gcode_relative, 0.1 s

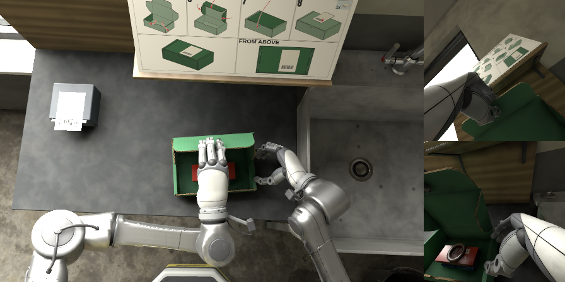R 634 -217 83, -4 67 -74, 99 -5 -10, 52, tips 13 17 134, 25 85 135, 6 85 135, -11 85 131. L 663 -96 238, 85 7 -52, -52 -4 -86, 0, tips 17 -43 133, 25 -55 135, 5 -56 134, -12 -57 131. Base. Camera 500 -84 1079, 20 0 -98, 1 -100 1

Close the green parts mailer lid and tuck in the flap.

T1 G91 G1 X0.0 Y0.0 Z0.0 A0.0 B0.0 C0.0 S37.3
T1 M100 (thumb) 0.1 1.2 0.4
T2 G91 G1 X-0.3 Y0.4 Z-4.1 A0.3 B-1.4 C0.0 S0.0
